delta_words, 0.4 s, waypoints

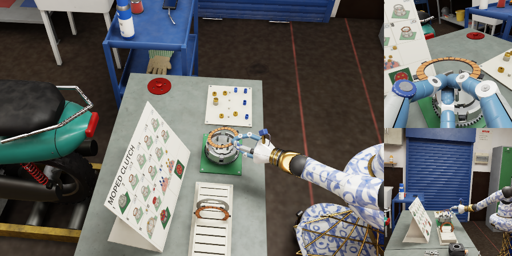R 144 1056 831, -78 23 59, 60 54 59, 1, tips 0 -8 145, 6 2 145, -9 5 146. Base. Camera 1212, -1 76 65, 100 1 0

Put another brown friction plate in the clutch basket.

R right 3 down 26 away 23 tipaway 7 ccw 2 tipleft 1 close 1t500508496i488494492m513493492 B500500500
